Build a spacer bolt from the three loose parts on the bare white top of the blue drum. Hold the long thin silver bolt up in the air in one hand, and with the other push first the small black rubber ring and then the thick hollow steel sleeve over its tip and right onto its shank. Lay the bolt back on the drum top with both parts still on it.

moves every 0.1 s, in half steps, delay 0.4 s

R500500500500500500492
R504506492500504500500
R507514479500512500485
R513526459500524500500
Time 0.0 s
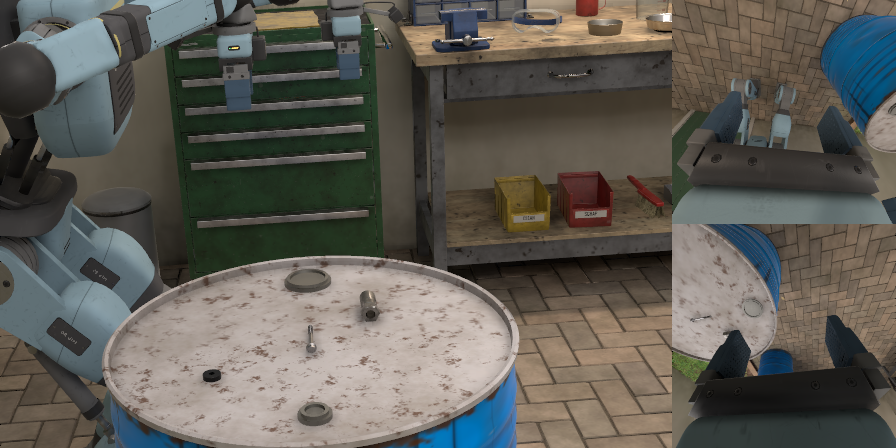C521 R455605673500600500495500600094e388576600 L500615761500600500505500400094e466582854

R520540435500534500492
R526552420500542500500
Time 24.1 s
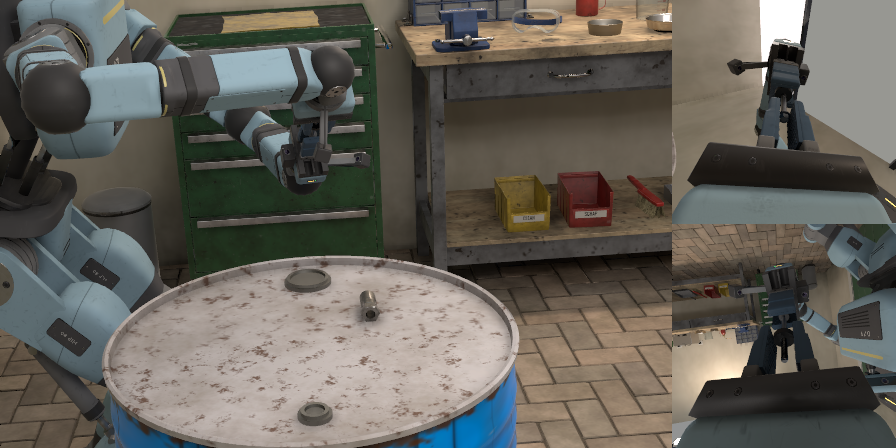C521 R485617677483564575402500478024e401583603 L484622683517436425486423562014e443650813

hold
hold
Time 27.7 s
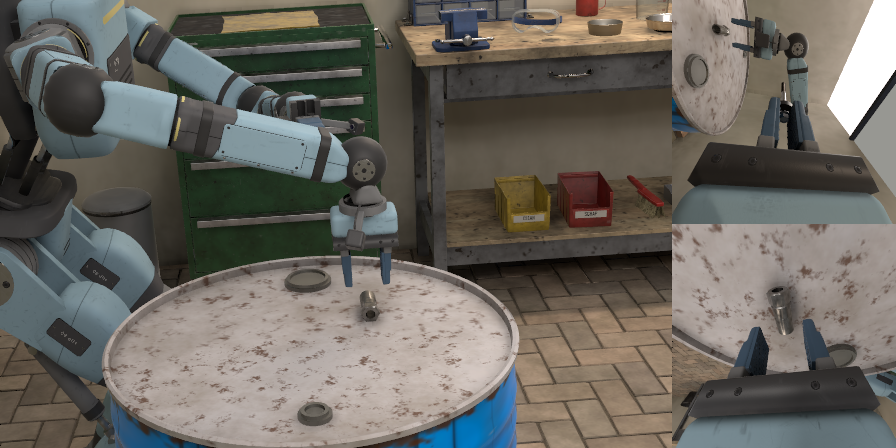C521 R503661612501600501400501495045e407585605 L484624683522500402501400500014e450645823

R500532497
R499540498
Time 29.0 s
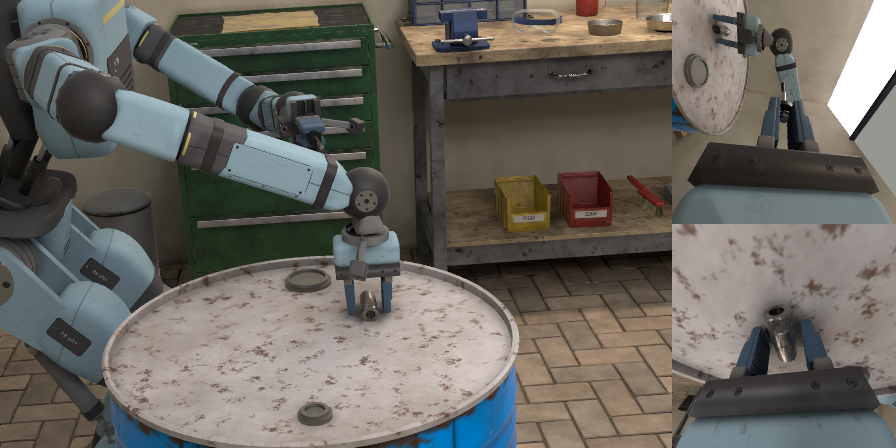C521 R503673612500600500400500495042e411588606 L484624683522500402501400500014e450645823

hold
hold
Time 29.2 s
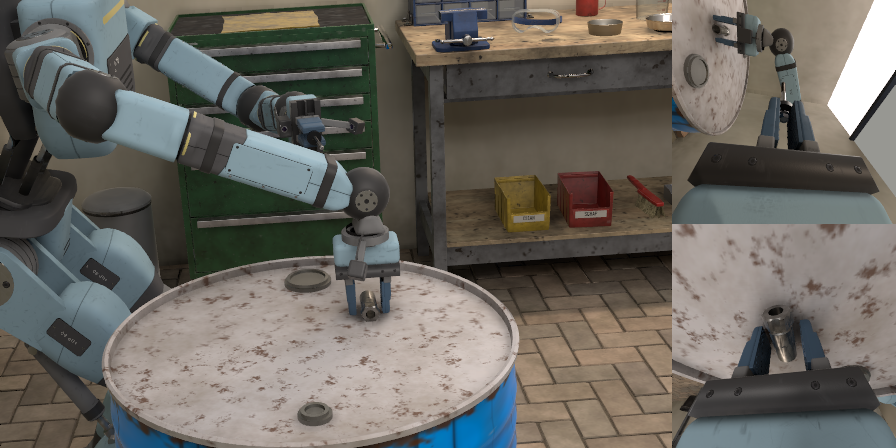C521 R503673612500600500400500496027e411588606 L484624683522500402501400500014e450645823

hold
hold
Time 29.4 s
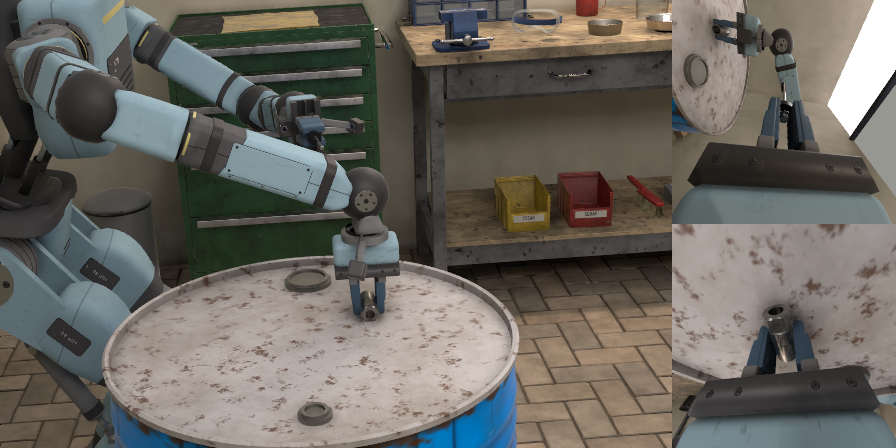C521 R503673612500600500400500495024e411588606 L484624683522500402501400500014e450645823

R500484503
R498464507
R495440517500498500500
R491422530500496500500
R483416547500494500500
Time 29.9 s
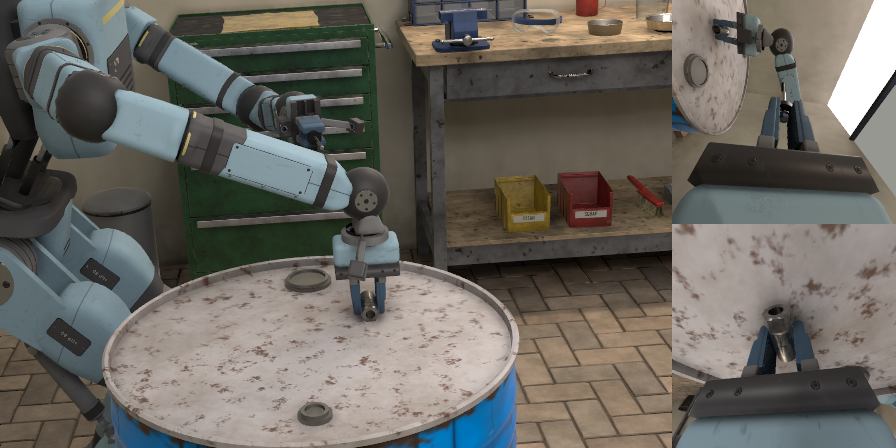C521 R503673612500600500400500495024e411588606 L484624683522500402501400500014e450645823

R479420560500492500500
R477424570501490502500
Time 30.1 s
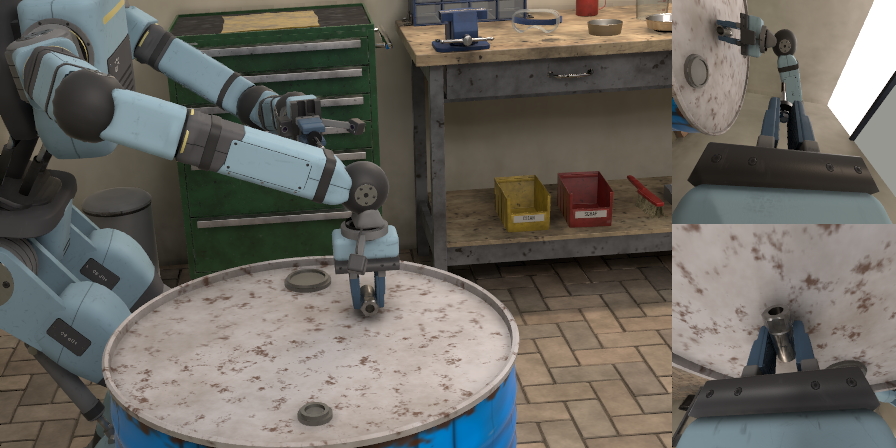C521 R503669612500600500400500495024e410587606 L484624683522500402501400500014e450645823

R476426573500490503500
R476426576500490503500e492480499
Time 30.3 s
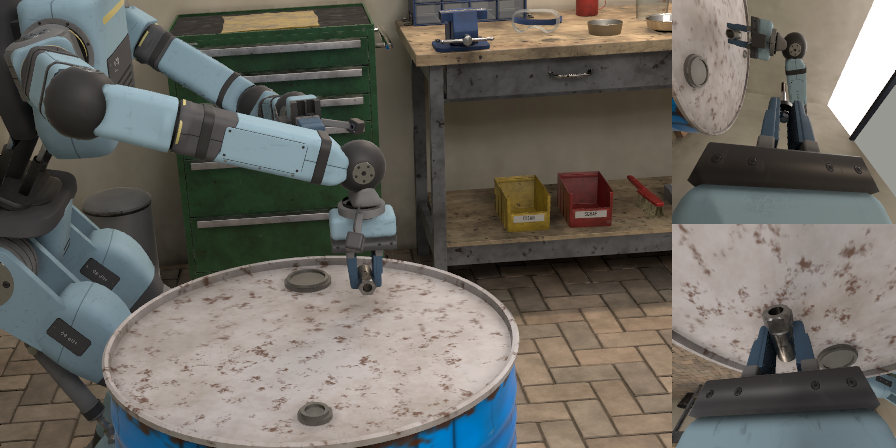C521 R502661616500600500400500493024e407585605 L484624683522500402501400500014e450645823

R476428576500490500500
R477434574500492500500
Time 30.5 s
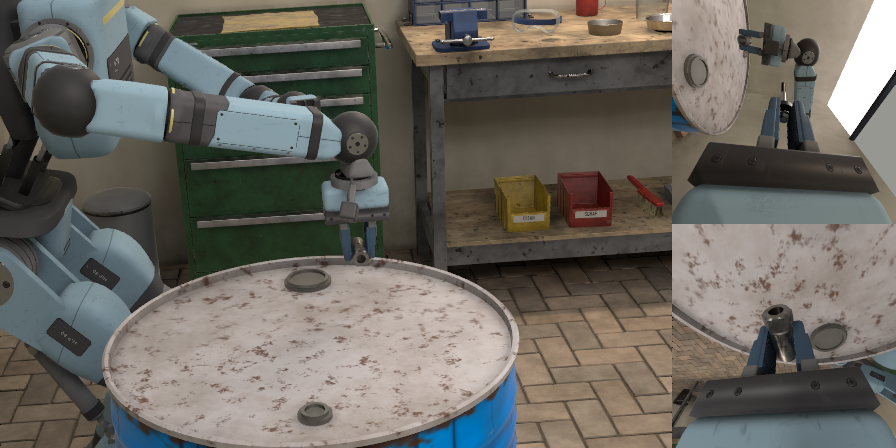C521 R500652622501600500400501490024e403584604 L484624683522500402501400500014e450645823

R478446569501494502500
R483462562
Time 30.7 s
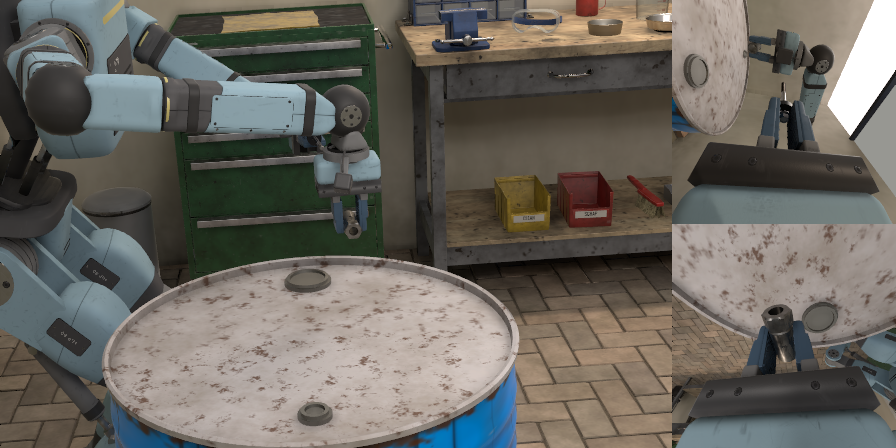C521 R497644630500600500401500486024e402583603 L484624683522500402501400500014e450645823

R487478554
R491490540
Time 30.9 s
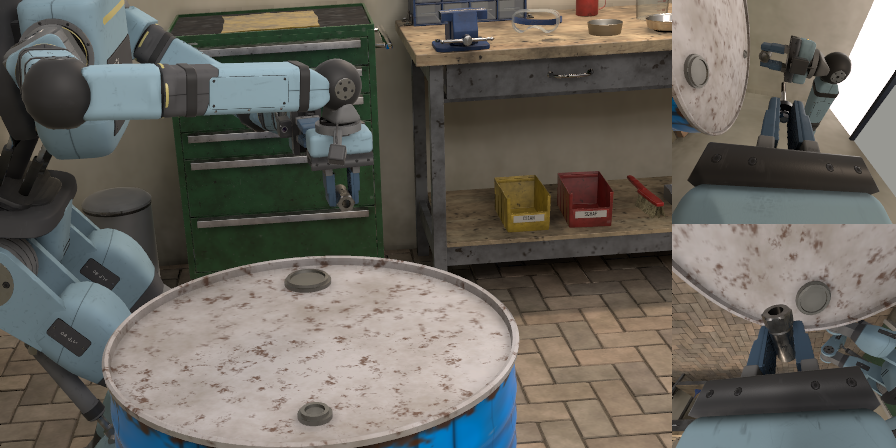C521 R494636638500600499402500483024e401581603 L484624683522500402501400500014e450645823

R493496526
R497498512
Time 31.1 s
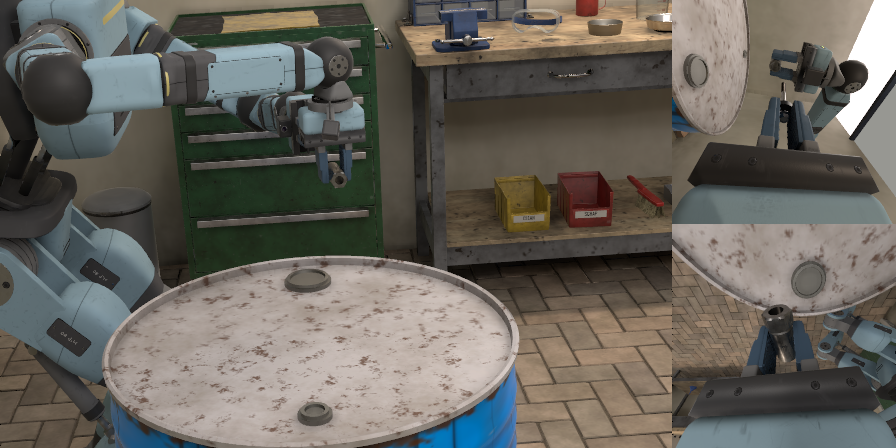C521 R492630646500600499402500481024e401580603 L484624683522500402501400500014e450645823

hold
hold
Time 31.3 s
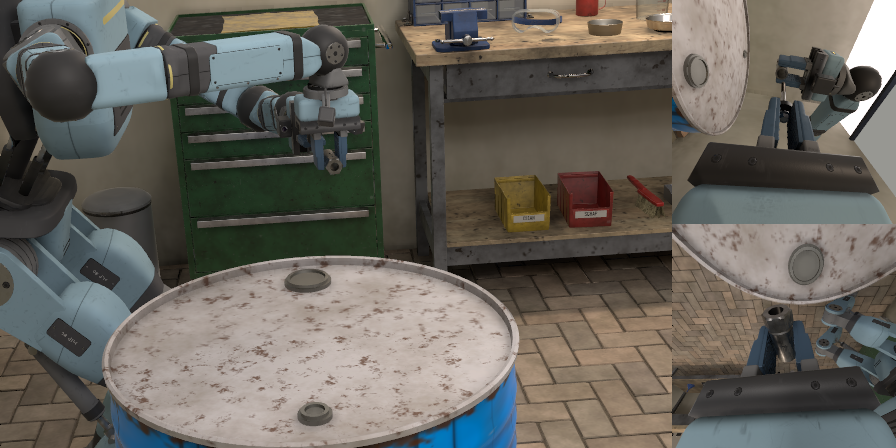C521 R491627652500600500402500480024e403579604 L484624683522500402501400500014e450645823

hold
R498500504
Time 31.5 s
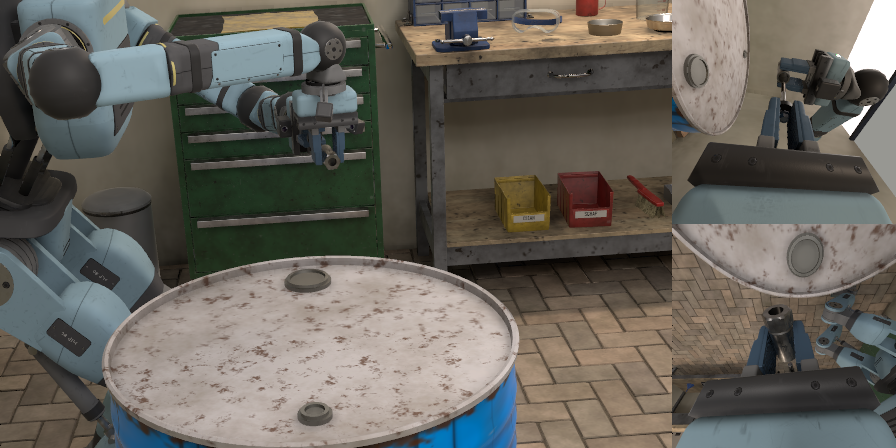C521 R490627655500600500402500480024e404579604 L484624683522500402501400500014e450645823

R499500508
R497498515
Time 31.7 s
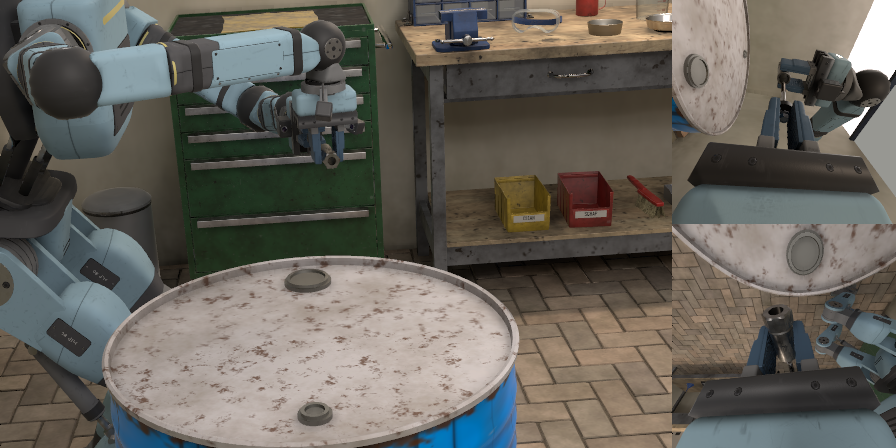C521 R490626656500600500402500480024e404578604 L484624683522500402501400500014e450645823

R494498525e509490505
R492498532e508490504
R492498537e512490506
